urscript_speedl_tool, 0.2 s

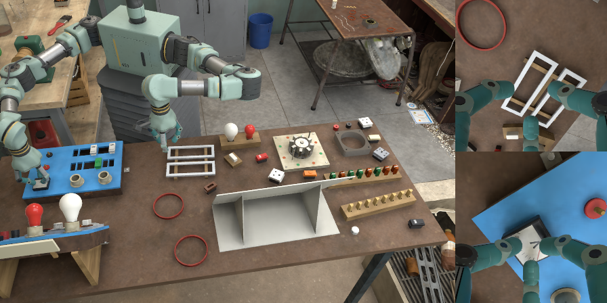R -671 1017 807, 1 100 0, 78 0 63, 21, tips 0 -20 145, 16 9 144, -15 9 144. L -210 903 882, 0 100 -1, -89 0 45, 42, tips 0 29 147, 25 -14 147, -25 -15 147. Base. Camera 1903, 0 73 68, 100 -1 0

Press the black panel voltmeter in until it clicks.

speedl(in_tool([0.000, -0.006, 0.032, 0.02, 0.02, 0.00]), a=5) # right
rq_move(205) # right
set_thumb([0.000, -0.013, 0.010]) # right
set_index([0.017, 0.009, 0.012]) # right
set_middle([-0.022, 0.011, 0.008]) # right
speedl(in_tool([0.000, 0.000, 0.000, 0.00, 0.00, 0.00]), a=5) # left
rq_move(180) # left
set_thumb([0.000, 0.000, 0.000]) # left
set_index([0.000, 0.000, 0.000]) # left
set_middle([0.000, 0.000, 0.000]) # left
set_base([0.000, 0.000, 0.00])
